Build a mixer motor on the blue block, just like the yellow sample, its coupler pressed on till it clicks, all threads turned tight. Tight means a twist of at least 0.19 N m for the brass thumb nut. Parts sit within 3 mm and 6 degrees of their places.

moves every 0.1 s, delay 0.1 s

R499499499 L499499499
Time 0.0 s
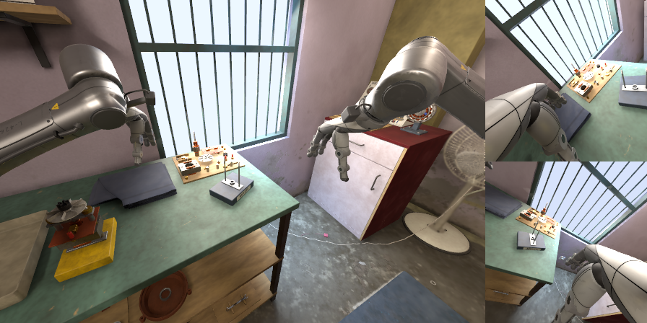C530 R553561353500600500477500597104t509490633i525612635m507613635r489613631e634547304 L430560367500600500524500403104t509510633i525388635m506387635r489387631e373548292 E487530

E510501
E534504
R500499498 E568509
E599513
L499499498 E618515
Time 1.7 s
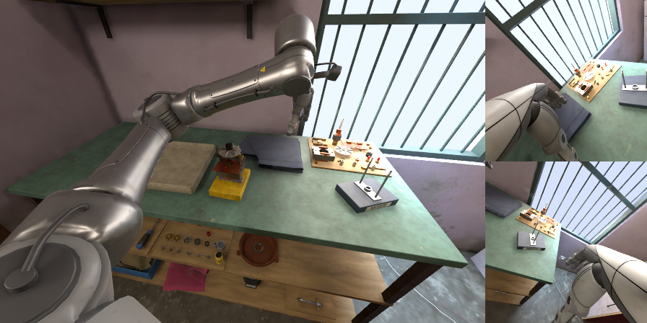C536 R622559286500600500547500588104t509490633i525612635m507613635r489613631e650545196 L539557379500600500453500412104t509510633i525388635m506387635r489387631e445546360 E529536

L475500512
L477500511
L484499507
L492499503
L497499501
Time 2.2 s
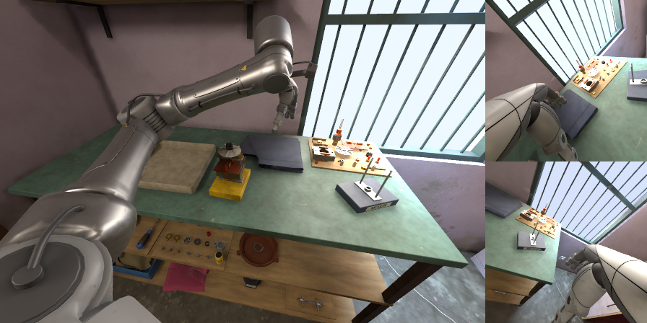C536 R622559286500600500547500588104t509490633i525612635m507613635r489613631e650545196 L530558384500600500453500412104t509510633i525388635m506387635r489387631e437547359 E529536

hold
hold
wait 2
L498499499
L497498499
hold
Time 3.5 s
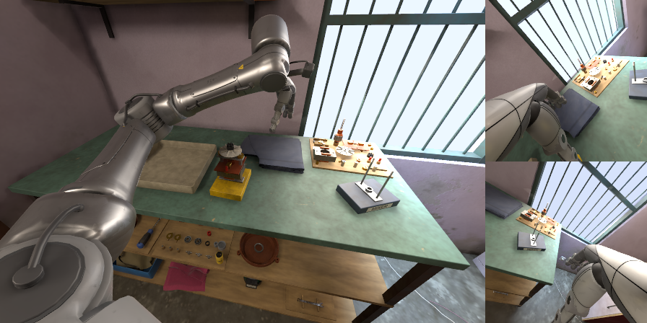C536 R623559286500600500547500588104t509490633i525612635m507613635r489613631e651545196 L529557385500600500453500412104t509510633i525388635m506387635r489387631e438547360 E529536

B526462552
B531456561
B535451569
B537448574
B538447575
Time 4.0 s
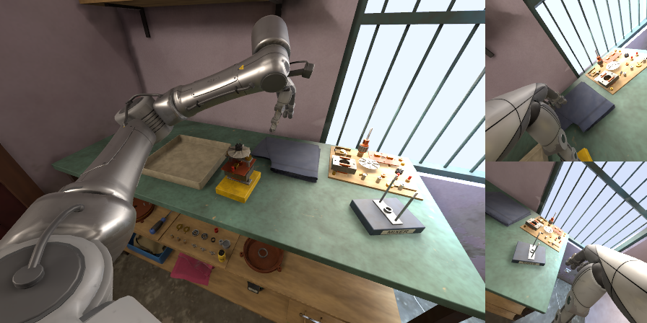C536 R623559287500600500547500588104t509490633i525612635m507613635r489613631e654545201 L529557385500600500453500412104t509510633i525388635m506387635r489387631e437547358 E529536

B537447573
B535450569
L498499499 B532455563
L497499499 B527462554
B520470542
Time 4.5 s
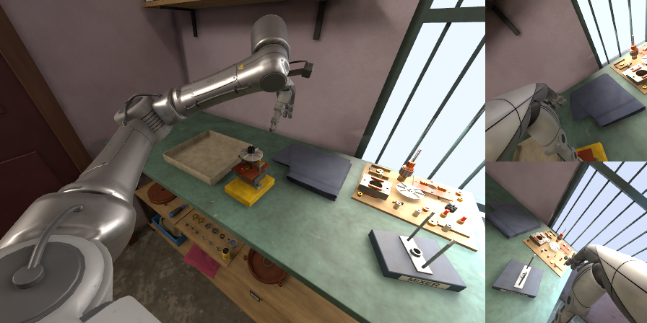C536 R622559286500600500547500588104t509490633i525612635m507613635r489613631e652545199 L529557385500600500453500412104t509510633i525388635m506387635r489387631e435547359 E529536

B513479528
B507490514
hold
hold
hold
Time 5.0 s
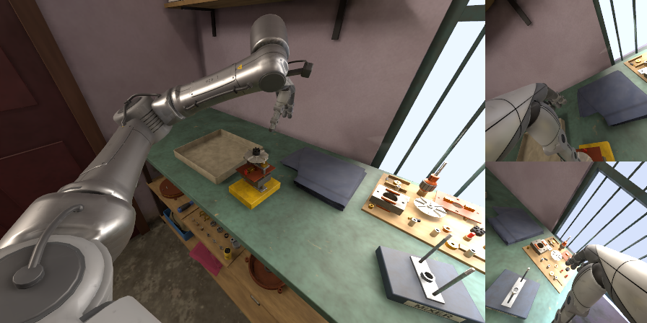C536 R622559286500600500547500588104t509490633i525612635m507613635r489613631e650545196 L529557384500600500453500412104t509510633i525388635m506387635r489387631e436547359 E529536

hold
hold
E490501
E465503
E431506
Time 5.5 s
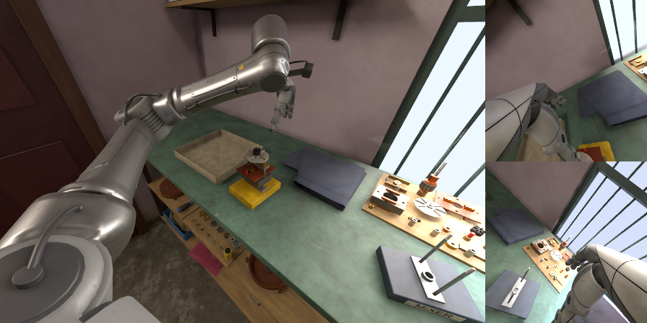C536 R621559289500600500546500589104t509490633i525612635m507613635r489613631e650545199 L526557385500600500454500411104t509510633i525388635m506387635r489387631e434547358 E527536

E398509
E373511
R499499499 E362512
E365512
E383511
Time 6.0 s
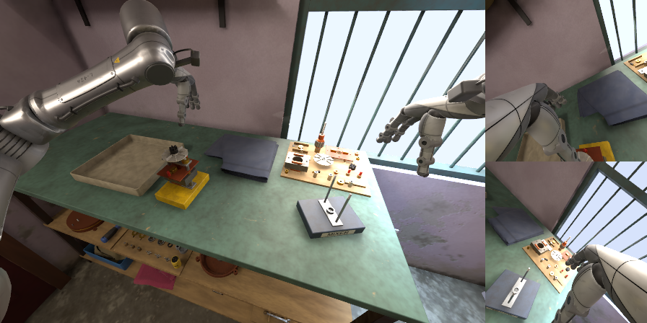C539 R569558346500600500490500599104t509490633i525612635m507613635r489613631e643544287 L437556375500600500510500401104t509510633i525388635m506387635r489387631e374546302 E494539

E414508
E450505
hold
hold
hold
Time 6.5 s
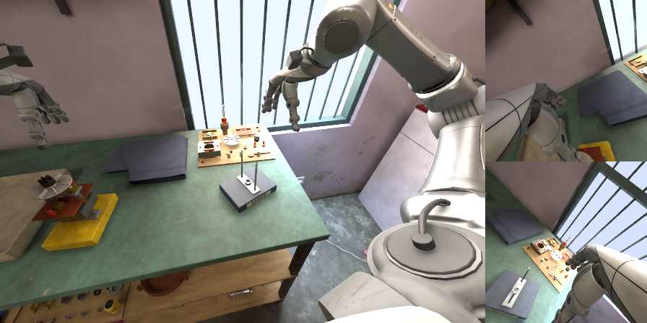C541 R522557363500600500454500589104t509490633i525612635m507613635r489613631e612543335 L388555342500600500546500411104t509510633i525388635m506387635r489387631e356545252 E473541

hold
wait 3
Rr500496501
Rr499475498
Ri501500500r499439478
Rr500438450
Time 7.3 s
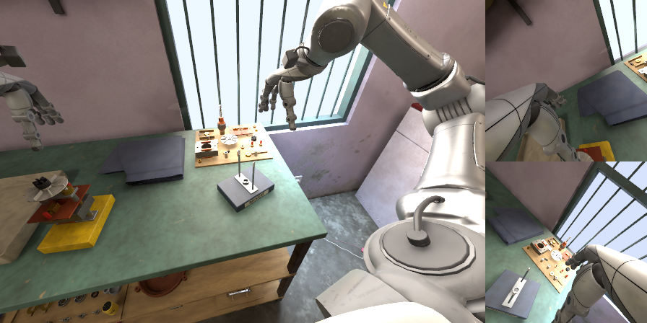C541 R521557363500600500454500589104t509490633i525612635m507613635r487580628e612543335 L388555342500600500546500411104t509510633i525388635m506387635r489387631e356545251 E473541

Rr502463446
Rr502491465
Rr501501488
Rr500500496
R500500500t501504501i500497501m500498500r500500498
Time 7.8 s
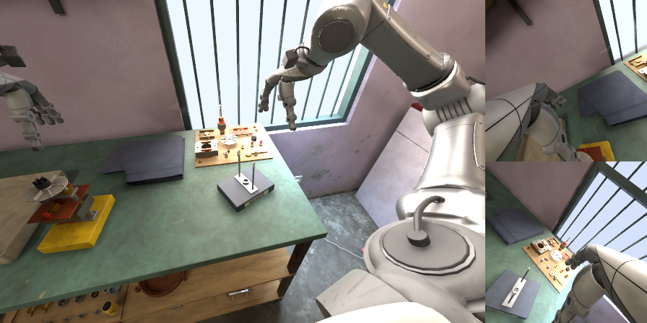C541 R521557363500600500454500589104t509490633i526612635m507613635r489544573e612543335 L388555342500600500546500411104t509510633i525388635m506387635r489387631e356545251 E473541

R499503506500502500500t501508501i500494501m500494500
R499507514500504500500t502510500i500491500m500491500
R498514526500506500500t502510500i500490500m500490500
R497520537501509500500t502510500i500491499m500489500
R496523544501511500500t502510500i500491500m500489500
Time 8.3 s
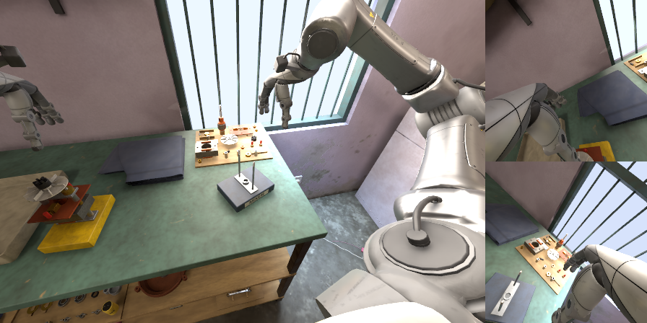C541 R520563375500600499462501593079t511504634i526599636m506600635r489543572e609547338 L388555342500600500546500411104t509510633i525388635m506387635r489387631e356545251 E473541

R496524546501511500500t502510500i500490500m500489500
R497525547501511500500t502510500i500490500m500490500
R497525547502511500500t502510500i500489500m500490500
R496525548502512500500t502510500i500489500m500489500
R496525548502512500500t501509500i500489500m500489500e476519515
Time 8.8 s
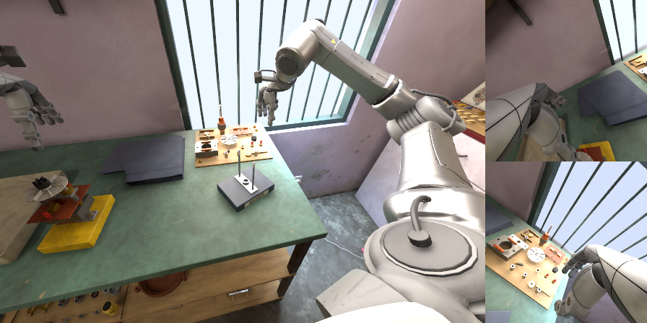C541 R519577400500600499482501598046t514520634i526582636m506583635r489543572e600554345 L388555342500600500546500411104t509510633i525388635m506387635r489387631e356545251 E473541

R496525548502512500500t501509500i500489500m500489500e473519515
R496526548502512500500t501507500i500494500m500495500
R496525548502512500500t500502500i500496500m500496500
R496525547502511500500m500499500
R496525548503511500500t500506499i499495499m500495499r500500499
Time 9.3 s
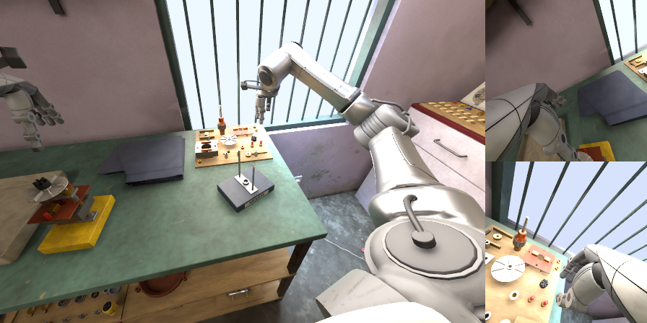C541 R517592426500600499503501600028t515528634i526571636m506572635r489543572e586562352 L388556342500600500546500411104t509510633i525388635m506387635r489387631e356545251 E473541

R496525548503512500500t500501500i500500499m500499500r499500500
R496525547502512500500t500503499i500499499m500498499r500500499
R496524547502511500500t500499501i500502501m500501501r500500501e453507512
R497522545503511500500i500501501
R497519538503510499500
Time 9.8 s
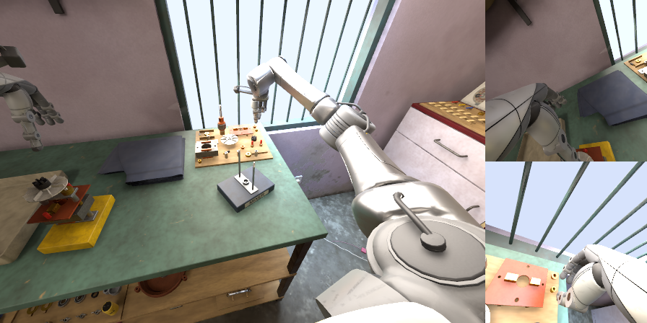C541 R515604450500600499521501598024t515530634i525571635m506571635r489543571e569564357 L388555341500600500546500411104t509510633i525388635m506387635r489387631e357545251 E473541

R498512525503507499500
R498507514e475492503
R499502506502502500500r500500499e484492502
hold
hold
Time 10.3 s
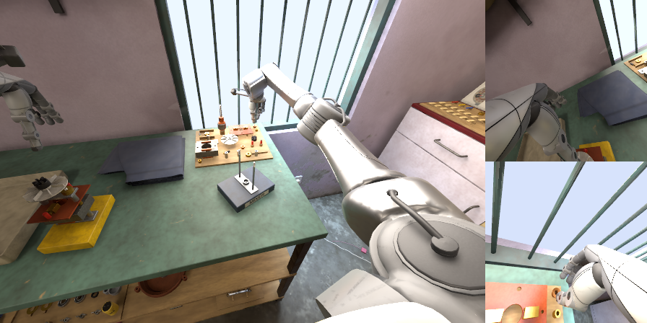C541 R514609460500600501530499595025t515530635i525571636m506571636r489544571e553561360 L388555341500600500546500411104t509510633i525388635m506387635r489387631e357545251 E473541

R501499499
hold
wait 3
R500498498
R500497497
hold
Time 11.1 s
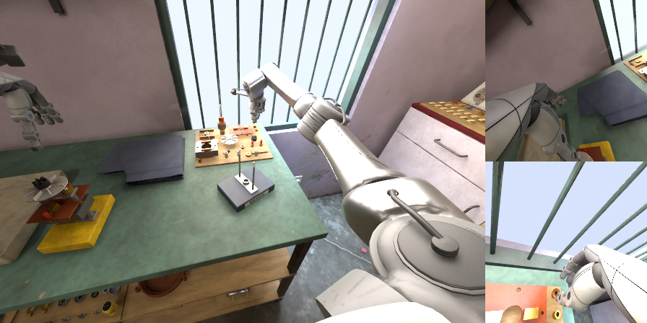C541 R514609460501600501531499595025t515530635i525571636m506571636r489543571e553561360 L388555341500600500546500411104t509510633i525388635m506387635r489387631e357545251 E473541

R500498497 L500499498
hold
hold
R501503497500499500500
R501509495
R501514495
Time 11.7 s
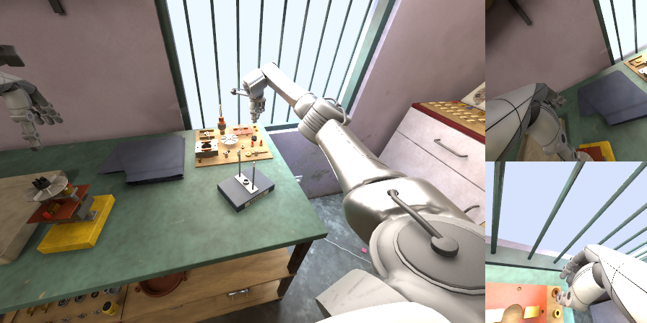C541 R514610459501600501530499595025t515530635i525571636m506571636r489543571e555562359 L388555341500600500546500411104t509510633i525388635m506387635r489387631e357545251 E473541

R501515496
R500514497
R500510498
R500505499
hold
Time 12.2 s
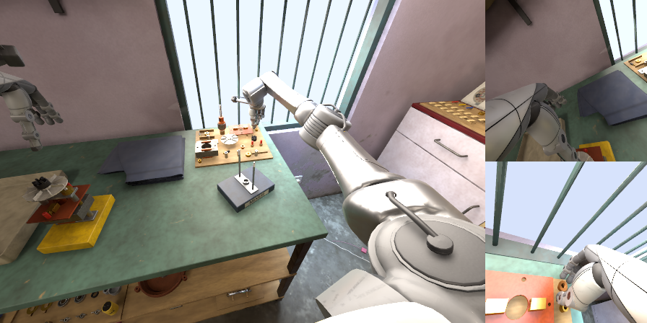C541 R514617459501600501530499595025t515530635i525571636m506571636r489543571e555565359 L388555341500600500546500411104t509510633i525388635m506387635r489387631e357545251 E473541

hold
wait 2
Rt501505500i500496500m500495500
Rt501506500i500494500m500494500
Rt501506500i500494500m500494500
Rt500502499i500499499m500498499
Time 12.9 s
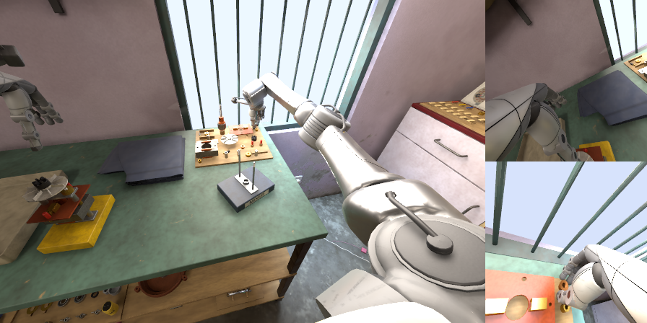C541 R514618459501600501530499595018t516534635i525568636m506567636r489543571e555565359 L388555341500600500546500411104t509510633i525388635m506387635r489387631e357545251 E473541

Rt500505498i500498499m500497498r500500499
Rt501510497i499496499m500496498r500500497
R500496498t501508498i499496499m500497499r500500497
R500491497t500505499i499497499m500498499r500500497
R499487492t500505499r500500497
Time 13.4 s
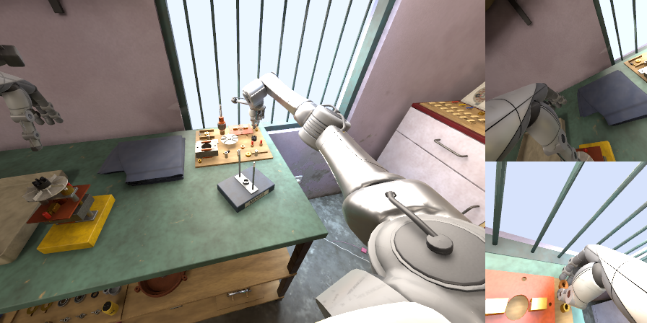C541 R514617459501600501530499595014t516536634i525566636m506566635r489544568e555565359 L388555341500600500546500411104t509510633i525388635m506387635r489387631e357545251 E473541

R498486484t500505499r500500497
R497486473500501500500t500506498r500501497
R496484461500502500500t500507498m500497499
R495481453500502500500t500508498i500496499r500501498e527501495
R494479449499502500500t500508498r500501498e524502494
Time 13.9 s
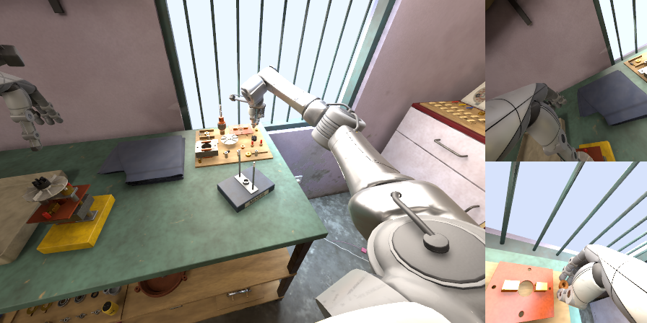C541 R513610446501600503531497595014t516536634i525566635m506565635r489545564e569565357 L388555341500600500546500411104t509510633i525388635m506387635r489387631e357545251 E473541

R494478448498502500500t500507498r500501498
R493479448498502500500t500507498m500496499r500501498
R493479448498503500500t500507498r500501498
R493479448t500507498e507487499
R493478448498502500500t500507498e508475499
